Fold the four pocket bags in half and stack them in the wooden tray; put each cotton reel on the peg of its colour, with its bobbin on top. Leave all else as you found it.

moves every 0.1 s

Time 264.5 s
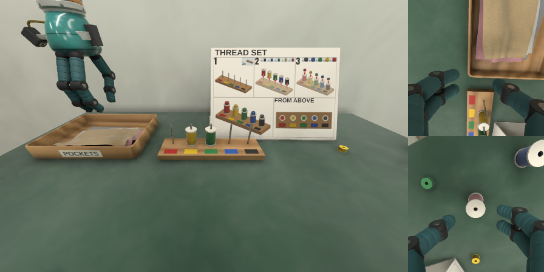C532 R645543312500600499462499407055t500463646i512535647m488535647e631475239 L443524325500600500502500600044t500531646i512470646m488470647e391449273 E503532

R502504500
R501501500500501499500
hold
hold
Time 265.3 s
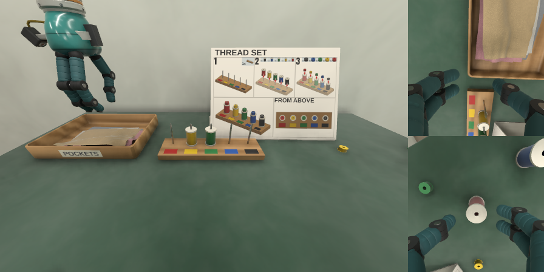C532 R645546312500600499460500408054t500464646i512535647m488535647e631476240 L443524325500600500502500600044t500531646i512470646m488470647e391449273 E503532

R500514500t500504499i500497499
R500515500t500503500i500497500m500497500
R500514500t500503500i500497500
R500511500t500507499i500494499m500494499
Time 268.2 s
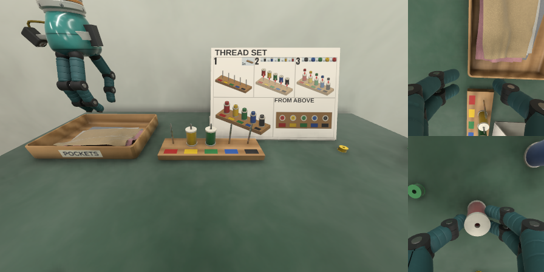C532 R645552311500600499460500408023t500480645i512520646m488519647e630479241 L443524325500600500502500600044t500531646i512470646m488470647e391449273 E503532

R499488500
R497482500
R493478501
R489476502500499500500
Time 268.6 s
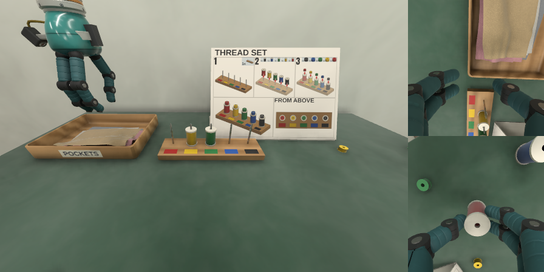C532 R643544312501600500460500408023t500480645i512520646m488519647e631476239 L443524325500600500502500600044t500531646i512470646m488470647e391449273 E503532

R484476503500498501500
R479476503500497501500e501486500
R473478504500497500500
R465483504499496500500
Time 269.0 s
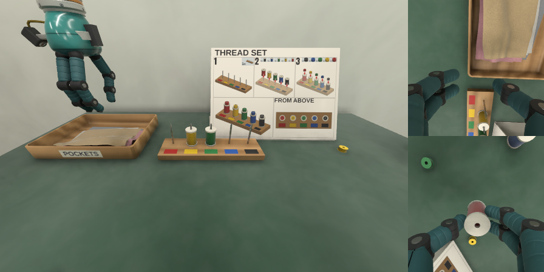C532 R633535313500600500464500407023t500480645i512520646m488519647e631471239 L443524325500600500502500600044t500531646i512470646m488470647e391449273 E503532

R459487505499495500500
R454489506500495500500
R452490506500495501500
R451490506500494501500
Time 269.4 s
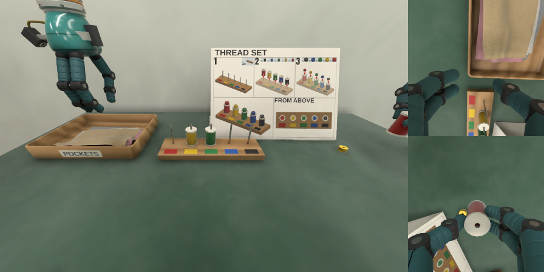C532 R613530316500600499472500404023t500480645i512520646m488519647e629470243 L443524325500600500502500600044t500531646i512470646m488470647e392449273 E503532

R452490507500494500500
R452491507500495500500
R452492506500495501500e486500520
R451494506500494501500e484500521
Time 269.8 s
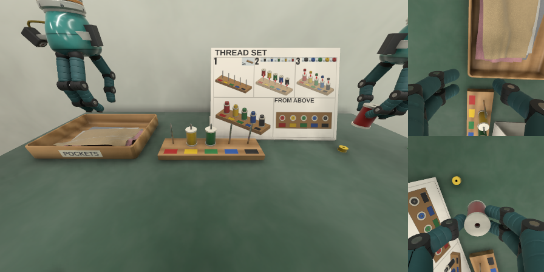C532 R593526319500600500480500402023t500480645i512520646m488519647e624471251 L443524325500600500502500600044t500531646i512470646m488470647e392449273 E503532

R451495507500494500500
R451498507500495500500
R451498508499495501500
R451499508500494501500
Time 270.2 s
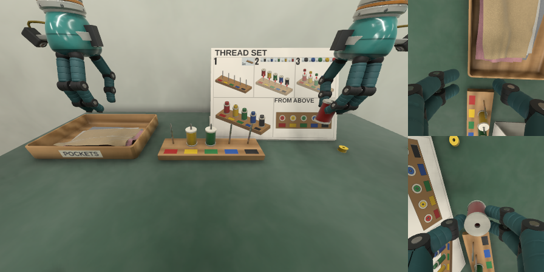C532 R572525323500600499488499401023t500480645i512520646m488519647e615473261 L443524325500600500502500600044t500531646i512470646m488470647e392449273 E503532

R451499508500494500500
R451499507500495500500
R451498507500495500500
R453499507500496500500
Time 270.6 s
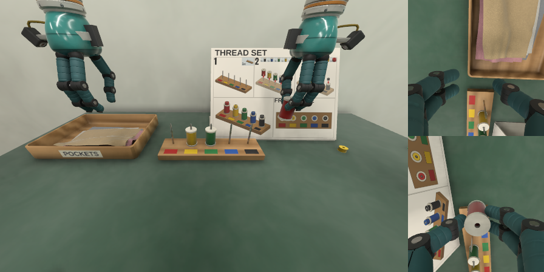C532 R551525327500600499496499400023t500480645i512520646m488519647e602474271 L443524325500600500502500600044t500531646i512470646m488470647e392449273 E503532

R454500506500497500500
R455501505e467498516
R456501505
R457501505
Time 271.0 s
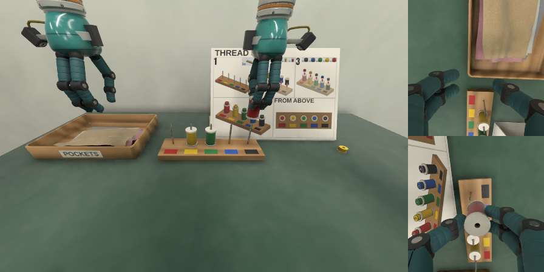C532 R532525329500600499497499400023t500480645i512520646m488519647e587474279 L443524325500600500502500600044t500531646i512470646m488470647e392449273 E503532

R458502504
R464502504
R472501503
R482501502
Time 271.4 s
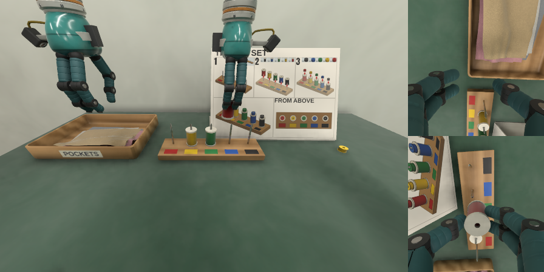C532 R517526331500600499497499400023t500480645i512520646m488519647e574474282 L443524325500600500502500600044t500531646i512470646m488470647e392449273 E503532

R491500501
R497500500
R499500500
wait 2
B500501500
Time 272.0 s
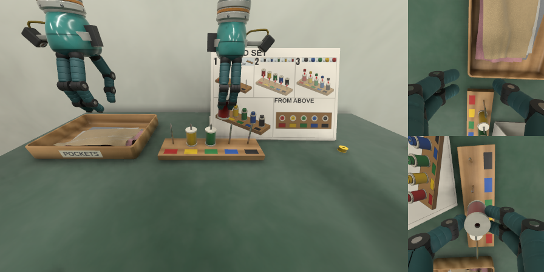C532 R516526331500600499497499400023t500480645i512520646m488519647e572474283 L443524325500600500502500600044t500531646i512470646m488470647e392449273 E503532

B500505500
B500513500
B500521500
B500526500
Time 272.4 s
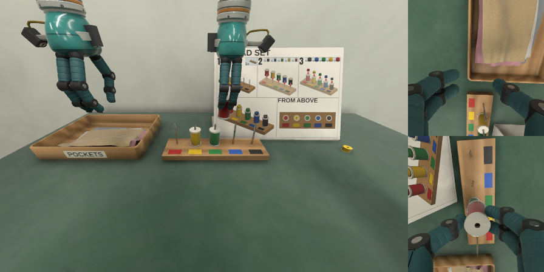C532 R515527331500600499498499400023t500480645i512520646m488519647e570475283 L442524324500600500502500600044t500531646i512470646m488470647e390450273 E503532

B500529500
B500527500
B500522500
B500514500
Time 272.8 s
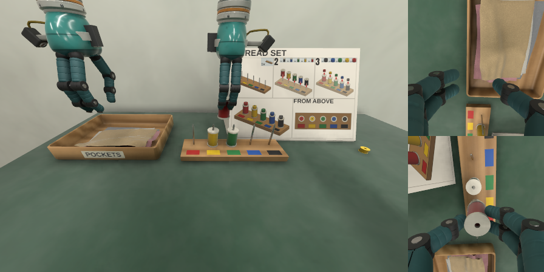C532 R513527333500600499499499400023t500480645i512520646m488519647e569475286 L440525326500600500501500600044t500531646i512470646m488470647e389450274 E503532

hold
hold
B500500500
R499500500
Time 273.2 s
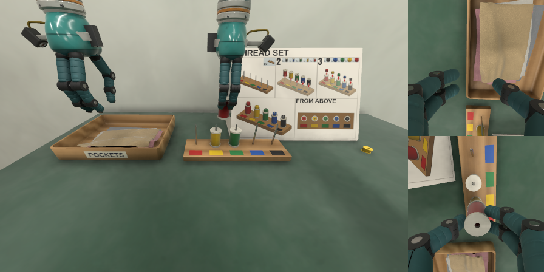C532 R514527333500600499499499400023t500480645i512520646m488519647e570475286 L441525326500600500501500600044t500531646i512470646m488470647e390450274 E503532

R495500500
R491501500
R489501500
R483502500
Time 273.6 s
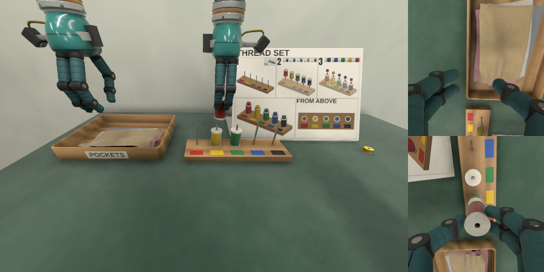C532 R513527333500600499499499400023t500480645i512520646m488519647e570474286 L443524326500600500501500600044t500531646i512470646m488470647e393449274 E503532

R478502501
R476503501
R479503501
R483504501
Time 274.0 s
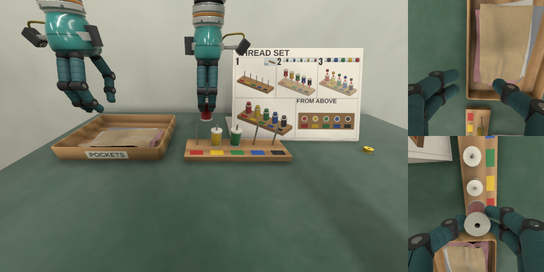C532 R504528334500600499499499400023t500480645i512520646m488519647e561475287 L443524326500600500501500600044t500531646i512470646m488470647e393449274 E503532

R487505501
R490505500
R493504500
hold
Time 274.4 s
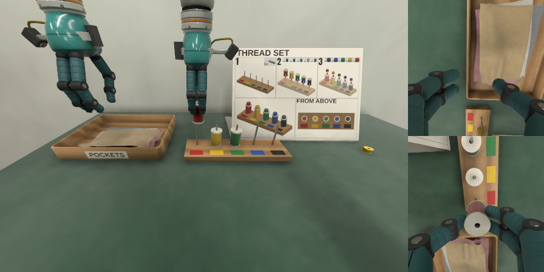C532 R497531334500600499499499400023t500480645i512520646m488519647e554476286 L441525326500600500501500600044t500531646i512470646m488470647e390450274 E503532

R499501500
hold
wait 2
R499500500
R499500501
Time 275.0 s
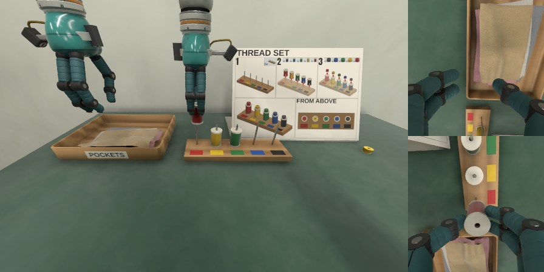C532 R496531334500600499499499400023t500480645i512520646m488519647e553476286 L441525326500600500501500600044t500531646i512470646m488470647e390450274 E503532

R498501501
hold
R499502500
R499503500
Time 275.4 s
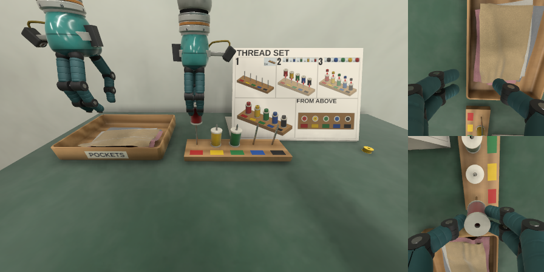C532 R496532334500600499499499400023t500480645i512520646m488519647e552477286 L441525326500600500501500600044t500531646i512470646m488470647e390450274 E503532

R500505500
R500505500i500493497
R500505500
R500505500
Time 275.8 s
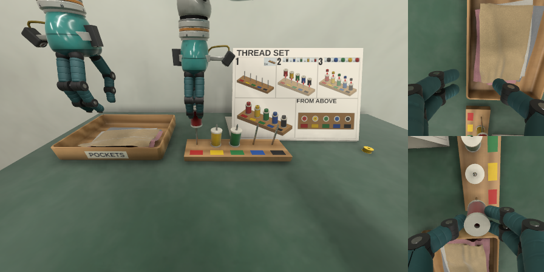C532 R496534334500600499499499400022t500480645i512519646m488519647e552478286 L441525326500600500501500600044t500531646i512470646m488470647e390450274 E503532

R500506500
R500506500t500508497i500494499
R500507500
R500509500
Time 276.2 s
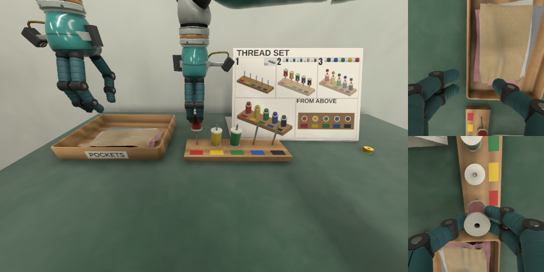C532 R496537334500600499499499400022t500479645i512519646m488519647e552479286 L441525326500600500501500600044t500531646i512470646m488470647e390450274 E503532

R500510500
R500511500
R500512500
R500513500
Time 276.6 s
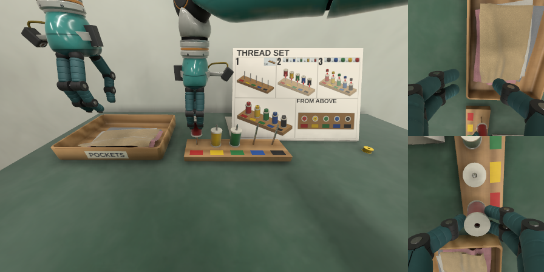C532 R496542334500600499499499400022t500479645i512519646m488519647e552482285 L441525326500600500501500600044t500531646i512470646m488470647e390450274 E503532

R500513501
R500512500
R500512500
R500512500
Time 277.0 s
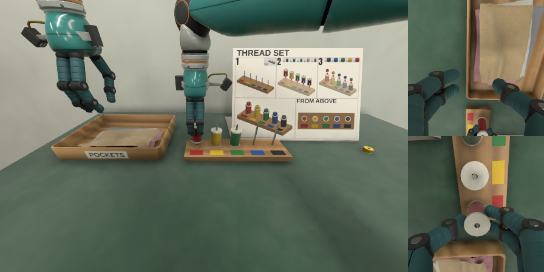C532 R496547334500600499499499400022t500479645i512519646m488519647e551484285 L441525326500600500501500600044t500531646i512470646m488470647e390450274 E503532

R500511500
R500507500
R500503500
hold
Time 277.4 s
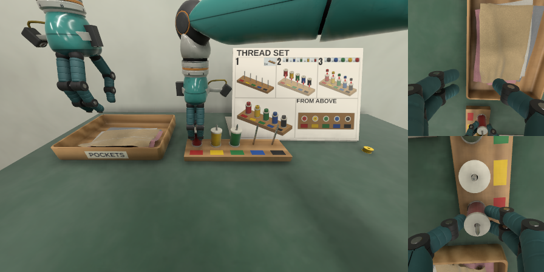C532 R496550334500600499499499400022t500479645i512519646m488519647e551486284 L441525326500600500501500600044t500531646i512470646m488470647e390450274 E503532

hold
Rt500506498i500496498m500494498
Rt500502499i500498499m500498499
Rt500499500i500501500m500501500
Rt500498500i500502500m500502500
Rt500497500i500504500m500504500
